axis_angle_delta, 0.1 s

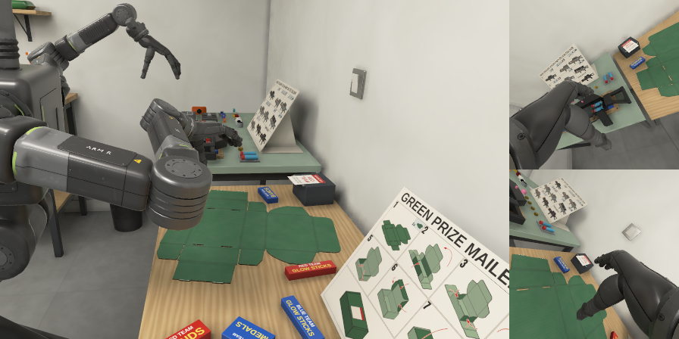R 468 70 1007, 43 16 -89, 75 48 45, 96, tips 15 -12 123, 21 106 124, 4 106 125, -13 107 122, -28 104 102. L 337 492 1172, 0 0 -100, -100 0 0, 96, tips 15 12 123, 21 -106 124, 4 -106 125, -13 -107 122, -28 -104 102. Base. Camera 287 -868 1325, 27 90 -35, 96 -28 4

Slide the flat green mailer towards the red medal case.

right position: -1.8 -3.0 -2.9; rotation: 0.05 0.70 -0.71 16.8; thumb: 0.0 0.0 0.0; index: 0.0 0.0 0.0; ring: 0.0 0.0 0.0; little: 0.0 0.0 0.0
left position: 0.0 0.0 0.1
base: 0.0 0.0 0.0
